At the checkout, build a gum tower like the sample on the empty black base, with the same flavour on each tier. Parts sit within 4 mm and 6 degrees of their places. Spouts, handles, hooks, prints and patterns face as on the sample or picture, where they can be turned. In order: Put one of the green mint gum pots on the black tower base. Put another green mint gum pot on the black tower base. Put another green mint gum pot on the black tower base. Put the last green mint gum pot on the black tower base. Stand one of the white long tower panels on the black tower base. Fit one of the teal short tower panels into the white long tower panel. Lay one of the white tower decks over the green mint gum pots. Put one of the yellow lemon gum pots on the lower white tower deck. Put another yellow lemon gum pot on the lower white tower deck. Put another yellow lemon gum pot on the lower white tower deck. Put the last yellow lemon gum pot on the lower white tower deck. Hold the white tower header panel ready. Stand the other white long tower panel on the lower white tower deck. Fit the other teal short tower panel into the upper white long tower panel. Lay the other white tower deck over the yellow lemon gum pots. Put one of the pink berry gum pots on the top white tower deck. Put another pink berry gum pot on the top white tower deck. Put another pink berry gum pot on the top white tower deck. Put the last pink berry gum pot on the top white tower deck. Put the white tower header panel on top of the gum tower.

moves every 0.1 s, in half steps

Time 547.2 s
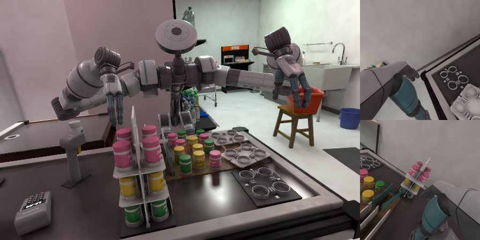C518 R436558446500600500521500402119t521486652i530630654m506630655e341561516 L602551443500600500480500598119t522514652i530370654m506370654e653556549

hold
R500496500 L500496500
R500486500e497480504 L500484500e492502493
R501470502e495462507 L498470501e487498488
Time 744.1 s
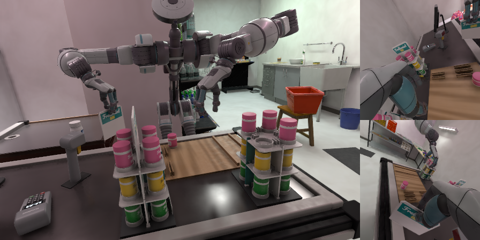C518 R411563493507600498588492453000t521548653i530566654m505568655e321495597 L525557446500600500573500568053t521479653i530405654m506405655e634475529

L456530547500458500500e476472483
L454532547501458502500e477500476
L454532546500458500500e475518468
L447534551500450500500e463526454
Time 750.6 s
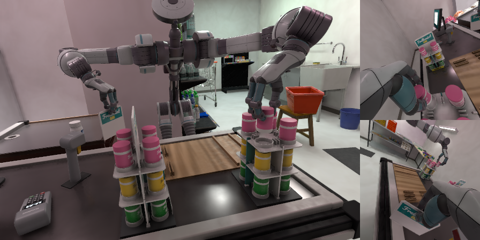C518 R411563493507600498588492453000t521548653i530567654m506567654e321495597 L561547391499600501588500548036t521470653i530413654m505414654e614494507

L502536499
L501514502
hold
L500502500
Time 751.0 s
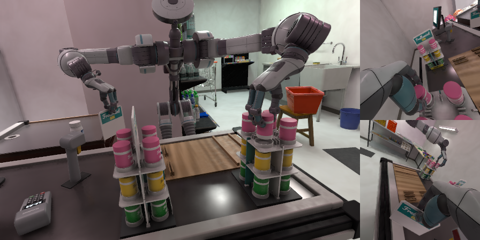C518 R411563493507600497588492453000t521548653i530567654m506567654e321495597 L561550391500600501588500548036t521470653i530413654m505414654e614495507

hold
hold
hold
L501508502
L501518502
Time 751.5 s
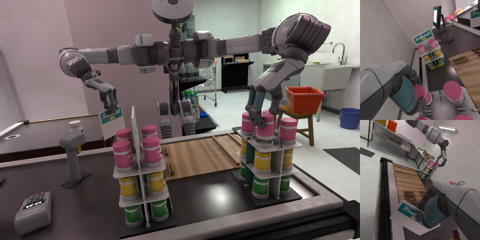C518 R411563493507600497588492453000t521548653i530567654m506567654e321495597 L561551391500600501588500548036t521470653i530413654m505414654e614496507

L501524502
L501522502499498498500
L501522502
L501518502500500500500
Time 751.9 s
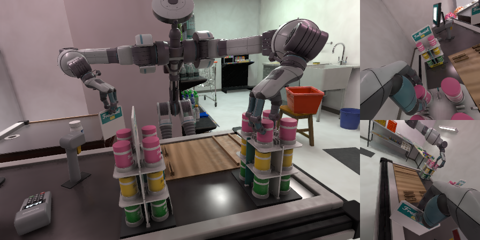C518 R411563493507600498588492453000t521548653i530567654m506567654e321495597 L561556391501600501587499549036t521470653i530413654m505414654e615498508

L500510500
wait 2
Lt500495499i500502500m500502500
Lt500498500i500501500m500501500
Lt500501500i500499500m500499500
hold
Lt500501500i500499500m500499500
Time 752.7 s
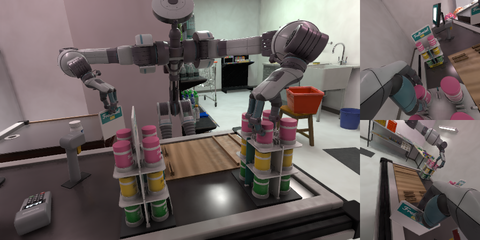C518 R411563493507600497588492453000t521548653i530567654m506567654e321495597 L561557391500600501587499548040t521472653i530411654m505413655e614499508

Lt500501500i500499500m500499500
Lt500503500i500497500m500496500
Lt500507500i500494500m500493500
Li500494500
hold
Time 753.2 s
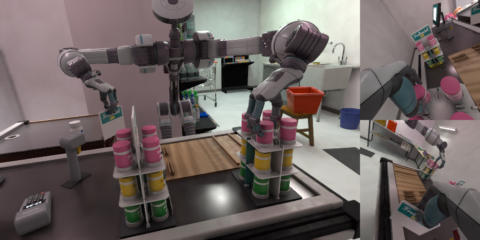C518 R411563493507600498588492453000t521548653i530567654m506567654e321495597 L561557391500600501587499548052t521478653i530405654m505406655e614499508

Li500499500
hold
R502498499 L500498500
R511494495 L500486500
R527488487 L500472500
R551478472500498500500 L503450501e502470504
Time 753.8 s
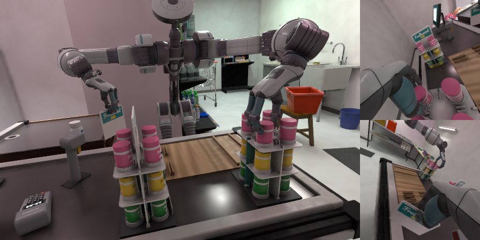C518 R413562492507600498588492453000t521548653i530567654m506567654e321495594 L561554391500600501587500548053t521479653i530405654m505406655e614498508

R575468458500496500500 L507438505500496500500e510460511
R596460445500492500500 L522428518500486500500
R608456439500490500500 L542432535500474500500
R616454437500488500500 L569454557500464500500
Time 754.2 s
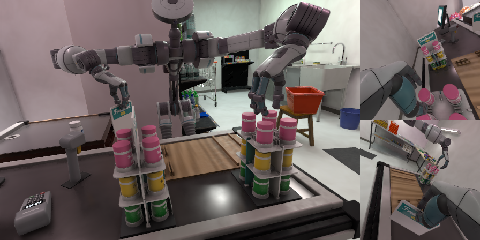C518 R431555482507600498590493457000t521548653i530567654m506567654e321497569 L565540395501600501582499557053t521479653i530405654m505406655e621489513

R616452437498486501500 L587480575500456500500e601468599
R616452437498486501500 L597506586501454502500e602474614
R614452436497486499500 L597522586499454503500e593480619
R613452435497486499500 L593534583498454501500
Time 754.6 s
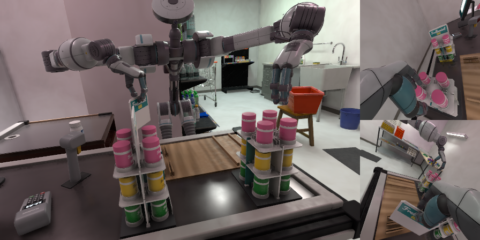C518 R455545469507600499594493467000t521548653i530567654m506567654e331500535 L584539411500600500560500580053t521479653i530405654m505406655e641483536

R612458437498486501500e576494357 L590552580500454500500
R614456436498486501500e584488364 L577560569501456502500
R613454435497486499500e587484378 L566568556501460502500
R613454435499486498500 L544566538500470500500
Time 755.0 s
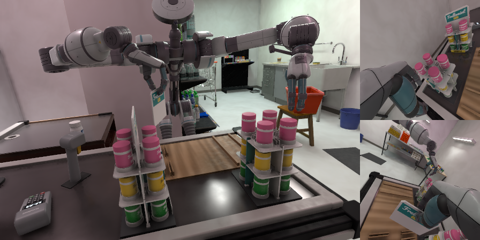C518 R479536456506600499597493477000t521548653i530567654m506567654e348498507 L600551426499600500532500595053t521479653i530405654m505406655e652485555

R611454435499486498500 L524562521502482499500
R611458435498486501500 L507548510502492499500
R610456434498488501500e610478411 L504528503500496500500
R612454437497488499500e612478419 L503512501
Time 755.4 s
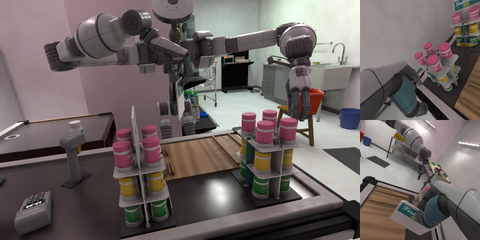C518 R502527442506600500599494486000t521548653i530567654m506567654e371495486 L603561429499600500524500597053t521479653i530405654m505406655e654488558

R613454439497486499500e616476428 L501506502e501498497
R612460437497486499500e623480434
R613450435497486499500e626474443
R611458435497486499500e631478450
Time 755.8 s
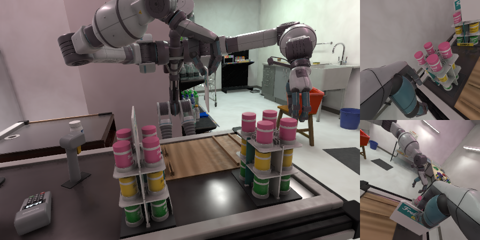C518 R526517429506600500600494497000t521548653i530567654m506567654e397490472 L603562429500600500523500597053t521479653i530405654m505406655e654487558

R611462435497486499500e635480457
R614466432496488500500e641480465
R613482435496488502500e648486475
R606504440497488499500e641496483
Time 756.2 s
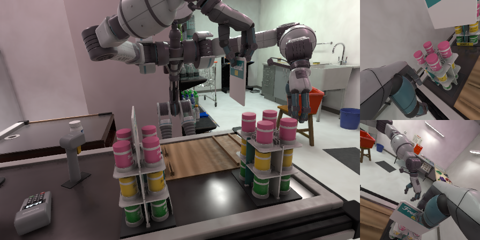C518 R549511416506600500600494507000t521548653i530567654m506567654e427487465 L603562430500600500523500597053t521479653i530405654m505406655e654488558

R596526445497490499500e626506493
R571566455497492499500e597530494
R551580463496494500500e568538497
R526586476496496500500e534540496
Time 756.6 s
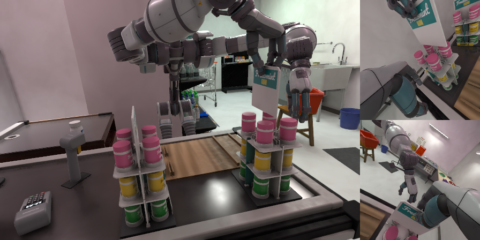C518 R565518408506600501599494513000t521548653i530567654m506567654e449491464 L603562429499600500523500597053t521479653i530405654m505406655e654488558

R512576487497498499500e513538498
R500554496
R500530500 L500496500
R498518501
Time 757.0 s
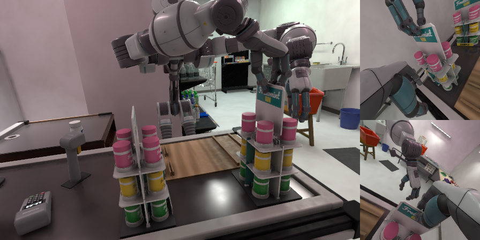C518 R568532406507600500599494515000t521548653i530567654m506567654e450497464 L603562429499600500524500597053t521479653i530405654m505406655e654487558

hold
hold
hold
hold
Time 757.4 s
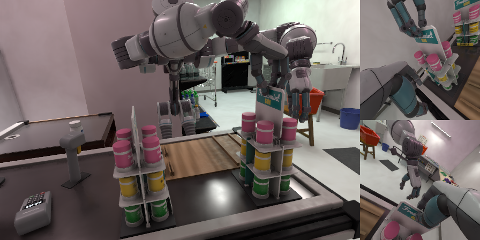C518 R568534406507600499599494515000t521548653i530567654m506567654e450497464 L603562429499600500524500597053t521479653i530405654m505406655e654487558

hold
R499510498502498499500
R500520496
R500528496503498501500
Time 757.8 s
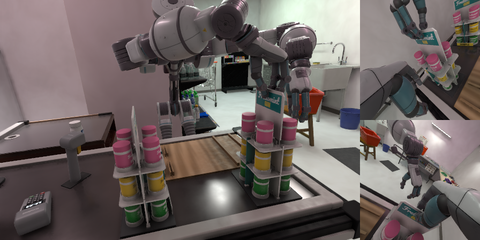C518 R568536405507600500599493516000t521548653i530567654m506567654e451499464 L603562430499600500524500597053t521479653i530405654m505406655e654487558

R502524499
R500520500
R500514500
R500508500
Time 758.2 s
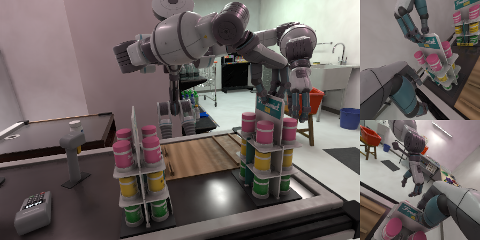C518 R568540405506600501598494516000t521548653i530567654m506567654e451501464 L603562429499600500524500597053t521479653i530405654m505406655e654487558

R501504502
hold
hold
Ri500491497m500493497
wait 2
Rt501508497i499495498m501497498
Rt500501500i499500500m501500500
Rt500499500i500501500m500501500
hold
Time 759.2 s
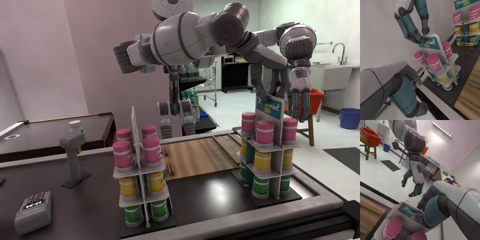C518 R568540405506600501598494516002t521546653i530568655m506569655e451502464 L603562430499600500524500597053t521479653i530405654m505406655e654487558

Ri500501500m500501500
Rt500499500i500501500m500502500
Rt500495500i500506500m500506500
Rt500492500i500508500m500507500
Rt500494500
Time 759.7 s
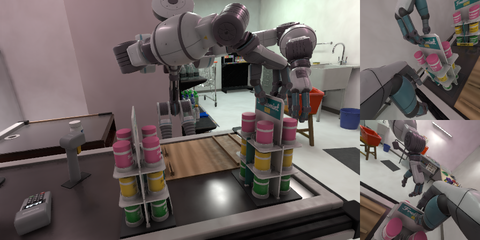C518 R568541405506600501598494516014t521540653i530575655m506575655e451502464 L603562429499600500524500597053t521479653i530405654m505406655e654487558

Rt500498500i500503500
R500494500
R500486500
R501474502e500480500
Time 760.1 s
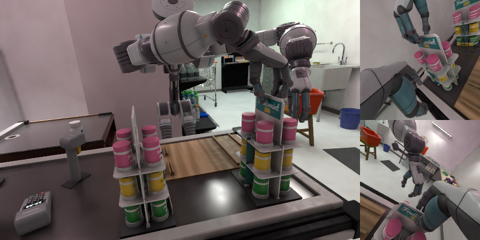C518 R568539405506600501599494516016t521539653i530576655m506576655e451501464 L603562429499600500524500597053t521479653i530405654m505406655e654487558

R501466502
R500464500
R500476500
R500488500
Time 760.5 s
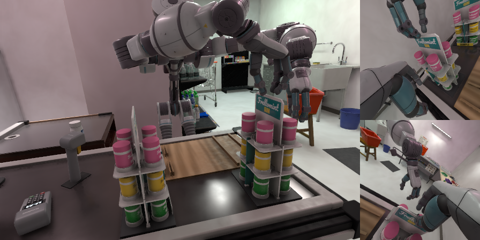C518 R568533406506600501598494516016t521539653i530576655m506576655e452497464 L603562430499600500524500597053t521479653i530405654m505406655e654487558

R500494500
hold
hold
R500500500
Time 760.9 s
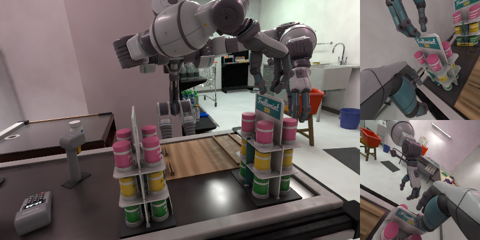C518 R568532406506600501598494516016t521539653i530576655m506576655e452497464 L603562429499600500524500597053t521479653i530405654m505406655e654487558

hold
hold
hold
hold
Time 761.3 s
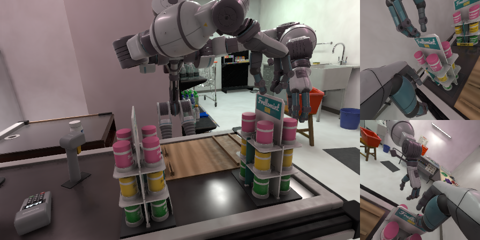C518 R568532406506600501599494516016t521539653i530576655m506576655e452497464 L603562429499600500524500597053t521479653i530405654m505406655e654487558

R499486503t500496500i500504500m500504500
R492474511t500493500i500507500m500507500
R471466532t500490500i500510500m500510500
R447470556t501489500i500511500m500511500e408490499
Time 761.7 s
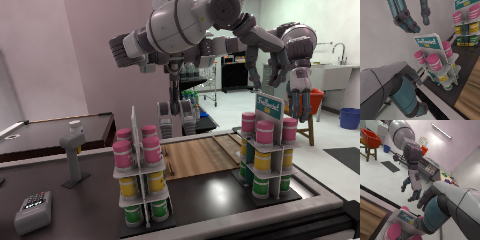C518 R564528410506600501599494516033t521531653i530585655m506585655e448496464 L604562429499600500523500597053t521479653i530405654m505406655e654487558

R427478573t501489500i500511500m500511500e382492501
R420488581t500489500i500511500m500511500e378498507
R428498574t500489500i500511500m500511500
R444494557t500490500i500510500m500510500
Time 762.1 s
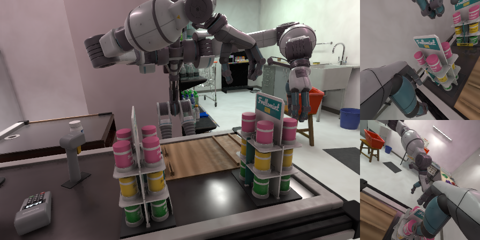C518 R551525423507600499599493516057t521520653i530597655m506597655e424494465 L603562429499600500524500597053t521479653i530405654m505406655e654487558

R463502539
R480504523
R492502511
hold
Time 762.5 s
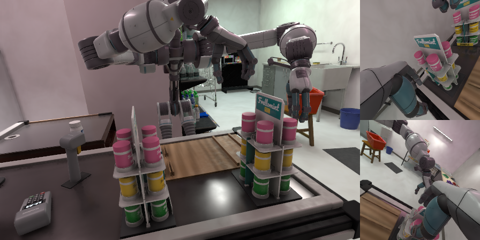C518 R545525429506600500599494516069t521513653i530603655m506603655e417496466 L603562429499600500523500597053t521479653i530405654m505406655e654488558

R498500501
hold
hold
hold
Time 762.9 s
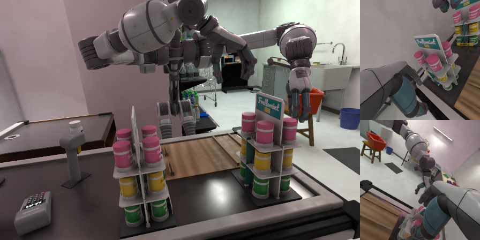C518 R545525429506600501599494516070t521513653i530603655m506603655e417496466 L603562429499600500524500597053t521479653i530405654m505406655e654488558

hold
hold
hold
hold
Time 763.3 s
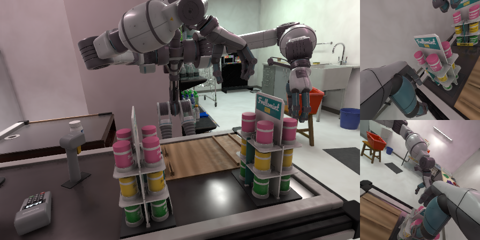C518 R545525429506600501599494516070t521513653i530603655m506603655e417496466 L603562429499600500524500597053t521479653i530405654m505406655e654487558

done
